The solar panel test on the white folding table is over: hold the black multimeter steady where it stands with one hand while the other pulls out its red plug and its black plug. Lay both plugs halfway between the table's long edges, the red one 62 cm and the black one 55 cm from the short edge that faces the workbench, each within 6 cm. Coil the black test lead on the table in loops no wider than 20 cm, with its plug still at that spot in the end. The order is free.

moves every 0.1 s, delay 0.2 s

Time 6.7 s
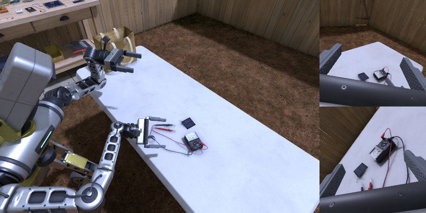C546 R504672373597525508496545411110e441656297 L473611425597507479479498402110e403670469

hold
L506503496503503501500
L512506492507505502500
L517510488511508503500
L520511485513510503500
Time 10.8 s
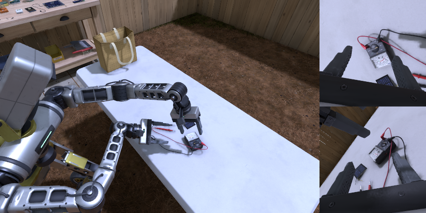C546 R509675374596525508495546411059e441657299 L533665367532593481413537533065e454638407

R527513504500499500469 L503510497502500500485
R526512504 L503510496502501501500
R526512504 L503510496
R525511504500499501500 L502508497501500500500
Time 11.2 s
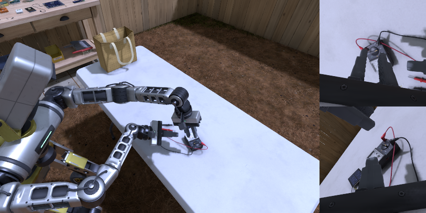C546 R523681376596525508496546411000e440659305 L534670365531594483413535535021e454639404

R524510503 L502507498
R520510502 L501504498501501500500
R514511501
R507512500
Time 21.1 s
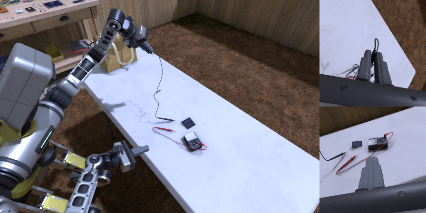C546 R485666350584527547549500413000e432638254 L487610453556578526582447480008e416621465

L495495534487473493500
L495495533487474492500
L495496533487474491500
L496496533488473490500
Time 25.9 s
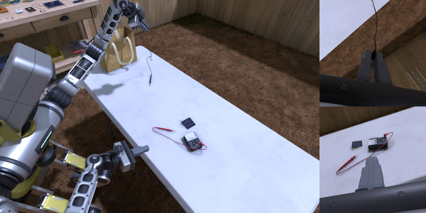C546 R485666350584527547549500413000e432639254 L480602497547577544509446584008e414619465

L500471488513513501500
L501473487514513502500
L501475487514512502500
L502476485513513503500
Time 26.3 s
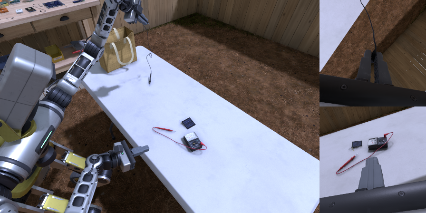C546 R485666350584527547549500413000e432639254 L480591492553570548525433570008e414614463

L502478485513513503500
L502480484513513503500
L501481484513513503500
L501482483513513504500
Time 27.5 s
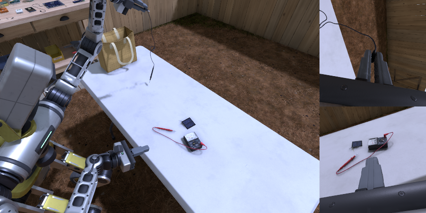C546 R485666350584527547549500413000e432639254 L483568468572552546561421494008e415605457

L503494480512513506500
L502493480512513506500
L502493480512513505500
L503494480513513505500
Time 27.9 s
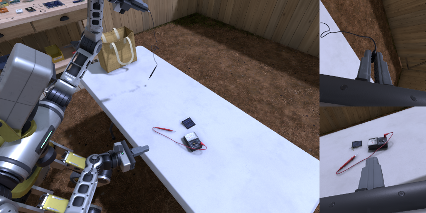C546 R485666350584527547549500413000e432639254 L484566460575551542564429471008e416602454

L503494479513513505500
L502494480512512506500
L501495484509510505500
L501496488507507503500
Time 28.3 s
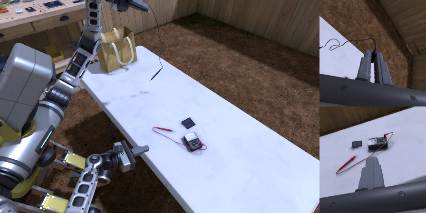C546 R485666350584527547549500413000e432639254 L485563450579550536561444444008e417600452

L501498494504504501500
hold
hold
hold
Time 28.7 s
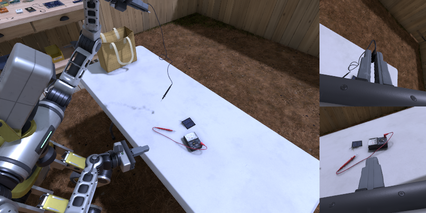C546 R485666350584527547549500413000e432639254 L486562447580550533558450436008e417599450

hold
L499499500
L498498500
L498497499
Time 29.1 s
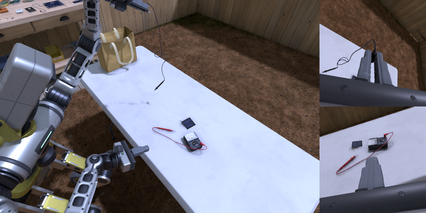C546 R485666350584527547549500413000e432639254 L486562447580550533558450436008e417599450

L499498499
hold
hold
hold
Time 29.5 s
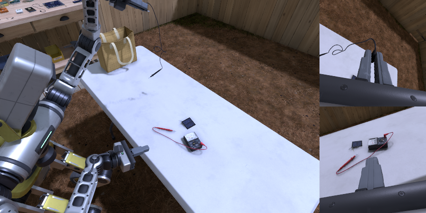C546 R485666350584527547549500413000e432639254 L485561447580550533558450436008e417598450

hold
hold
hold
hold
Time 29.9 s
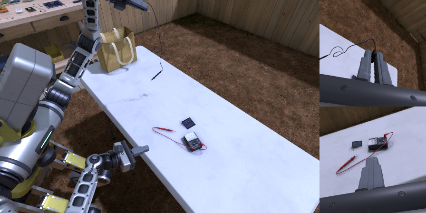C546 R485666350584527547549500413000e432639254 L485561447580550533558450436008e417598450

hold
hold
hold
hold
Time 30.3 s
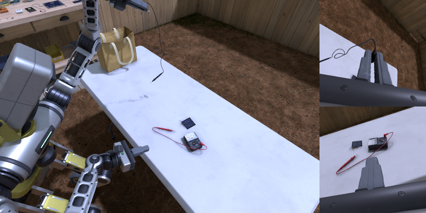C546 R485666350584527547549500413000e432639254 L485561447580550533558450436008e417598450

hold
hold
hold
hold
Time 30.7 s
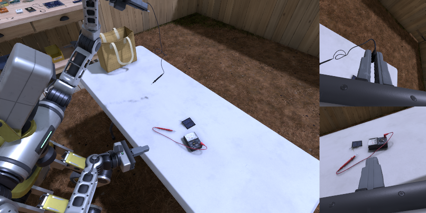C546 R485666350584527547549500413000e432639254 L485561447580550533558450436008e417598450

hold
hold
hold
hold
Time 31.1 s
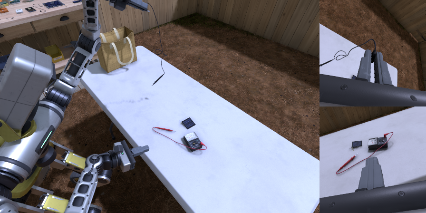C546 R485666350584527547549500413000e432639254 L485561447580550533558450436008e417598450

hold
hold
hold
hold
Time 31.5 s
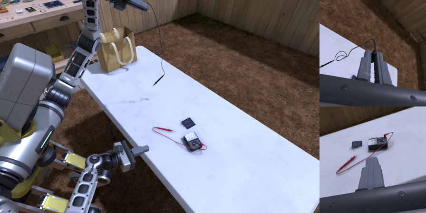C546 R485666350584527547549500413000e432639254 L485561447580550533558450436008e417598450

hold
hold
hold
hold
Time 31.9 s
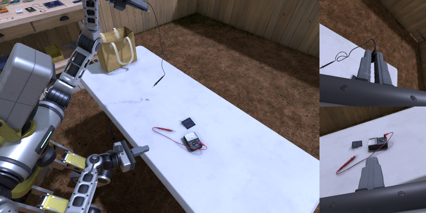C546 R485666350584527547549500413000e432639254 L485561447580550533558450436008e417598450

hold
hold
hold
hold
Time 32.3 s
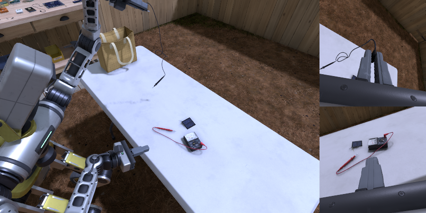C546 R485666350584527547549500413000e432639254 L485561447580550533558450436008e417598450

hold
hold
hold
hold
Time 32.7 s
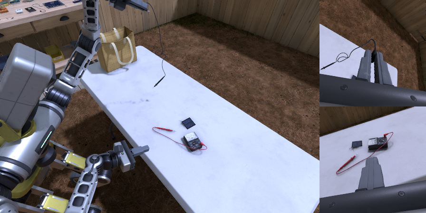C546 R485666350584527547549500413000e432639254 L485561447580550533558450436008e417598450

hold
hold
hold
hold
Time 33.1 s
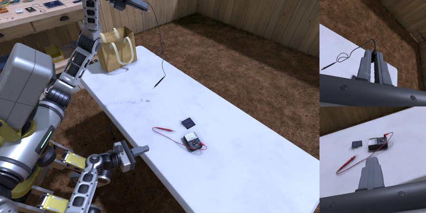C546 R485666350584527547549500413000e432639254 L485561447580550533558450436008e417598450

hold
hold
hold
hold
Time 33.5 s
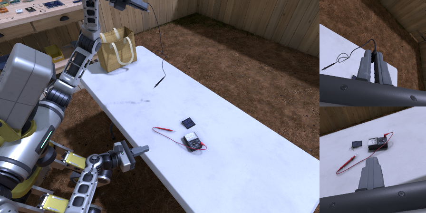C546 R485666350584527547549500413000e432639254 L485561447580550533558450436008e417598450

hold
L501501500496498499500
L502502499492495498500
L503504498488492497500
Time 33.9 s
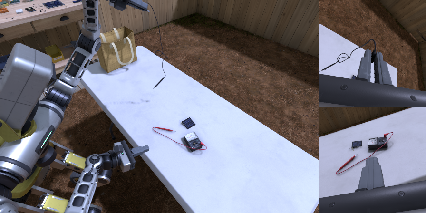C546 R485666350584527547549500413000e432639254 L485561447580550533558448438008e417598450

L504505497485490497500
L504505498484489496500
L504505497484489496500
L504506497484489496500
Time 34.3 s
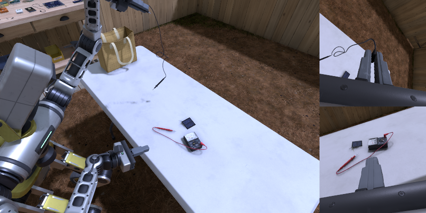C546 R485666350584527547549500413000e432639254 L487563446578553533562436456008e419598449

L505506497484489496500
L505506497484489496500
L504506497484489496500e502499498
L504505497484489496500
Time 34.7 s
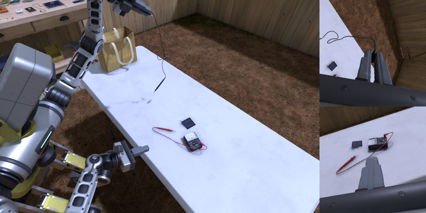C546 R485666350584527547549500413000e432639254 L489566445576557533563423487008e421599447

L504505497484490496500
L505506497484490496500
L504506497484489496500
L504505497484489496500
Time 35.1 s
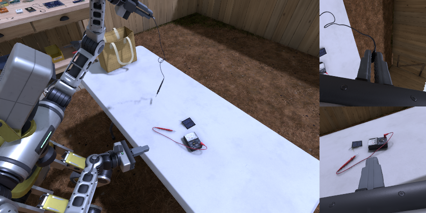C546 R485666350584527547549500413000e432639254 L491568443574560531558420516008e422599446

L505505497484489496500e501500499
L505505497483489496500e498499501
L504505497484489495500
L503507497484490496500
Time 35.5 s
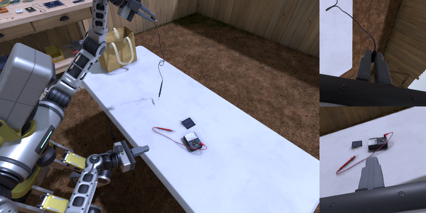C546 R485666350584527547549500413000e432638254 L492570442573562529549423541008e423599446

L503510498485490497500
L501515500486490499500
L499520502487490500500
L497524505490493502500
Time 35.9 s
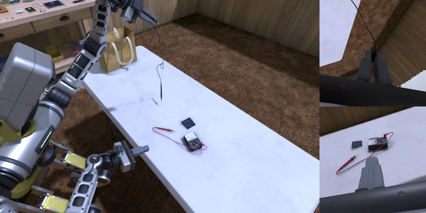C546 R485666350584527547549500413000e432638254 L494574441572564525536434565008e424602447

L495526506494495504500
L494527506496496505500
L493526506497497505500
L493526507498498505500e493510513
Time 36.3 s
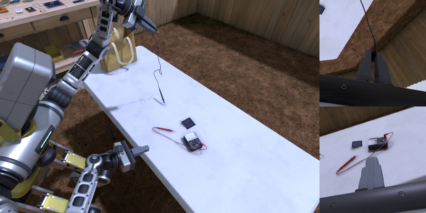C546 R485666350584527547549500413000e432638254 L492584443567570524531444577008e424608452

L493526507498498506500e489509514
L493525507497498506500e489509513
L493525507497498505500e491511512
L493526507498498505500e492512511
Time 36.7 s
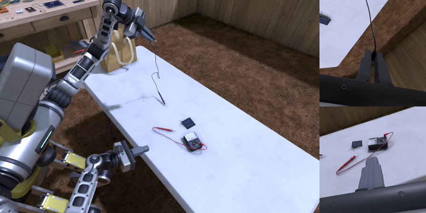C546 R485666350584527547549500413000e432638254 L489597446560577524532450580008e420613458

L493526507498498506500e493511510
L493526507498497506500e492511510
L493525506498497505500
L494521505498498504500
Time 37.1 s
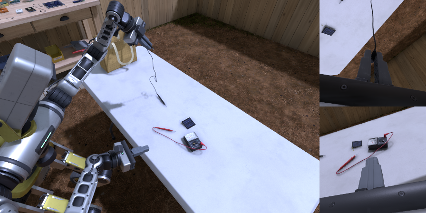C546 R485666350584527547549500413000e432638254 L486607449554581523533455583008e417618463

L496516505499499503500
L498509504499500502500
L499503501
hold
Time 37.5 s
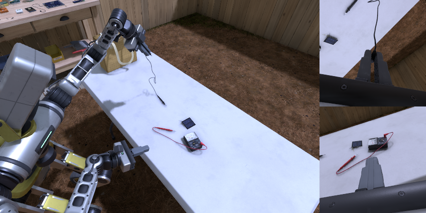C546 R485666350584527547549500413000e432639254 L484616452549584522533458585008e415622466

hold
hold
hold
hold
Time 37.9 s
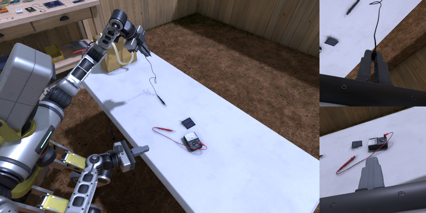C546 R485666350584527547549500413000e432639254 L484616452548585522534459585008e415622466

L495497505501499500500e494497502
L489493511503499499500e489493504
L484488517505499499500e483492506
L481486521506498499500e479491507
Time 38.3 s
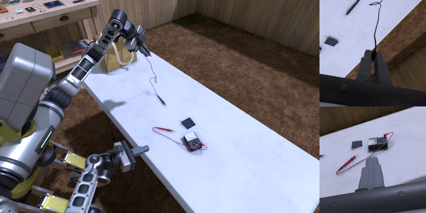C546 R485666350584527547549500413000e432639254 L481614454549584524533457584008e412620466

L479485523506498499500e478490506
L478485524506499499500e477493506
L478485523506498500500e477494505
L479486522506498500500e480493503
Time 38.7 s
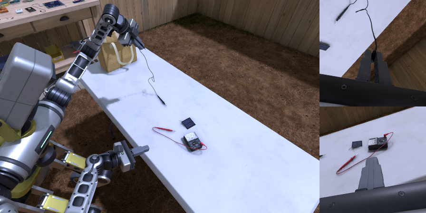C546 R485666350584527547549500413000e432639254 L474609462549581532530450581008e403617469

L484488518505499500500e485495502
L489491513503499499500e490497502
L494495506e494498501
L498499502501500500500
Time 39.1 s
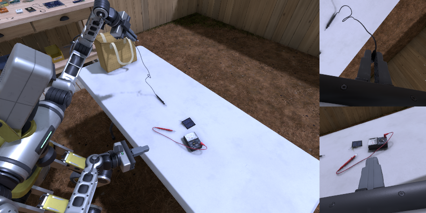C546 R485666350584527547549500413000e432638254 L466603471549578539529444578008e396615470

hold
hold
hold
hold
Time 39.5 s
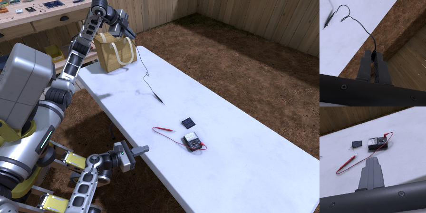C546 R485666350584527547549500413000e432639254 L465603472549578540528443577008e395615471

hold
hold
hold
hold
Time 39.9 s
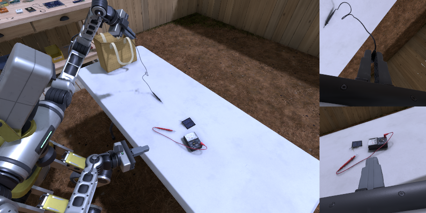C546 R485666350584527547549500413000e432639254 L465603472549578540528443577008e395615470

hold
hold
hold
hold
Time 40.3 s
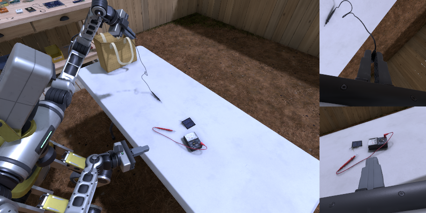C546 R485666350584527547549500413000e432639254 L465603472549578540528443577008e395615470

hold
hold
hold
hold
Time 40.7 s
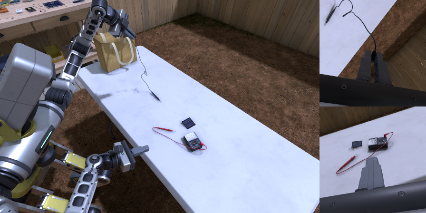C546 R485666350584527547549500413000e432639254 L465603472549578540528443577008e395615470

hold
hold
hold
hold
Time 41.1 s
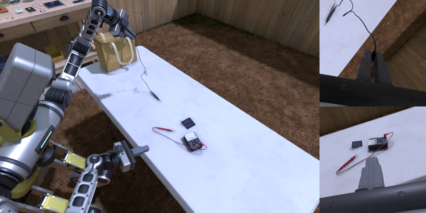C546 R485666350584527547549500413000e432639254 L465603472549578540528443577008e395615470

hold
hold
hold
L503506502501504502500
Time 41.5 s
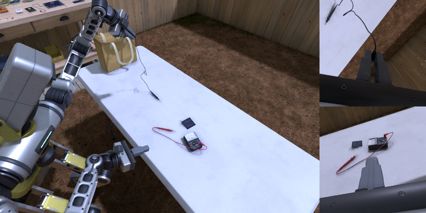C546 R485666350584527547549500413000e432639254 L465603472549578540528443577008e395615470

L507514504502509506500e505510503
L511524508504514510500e508516504
L514532511506519513500e506517504
L516537512507523514500
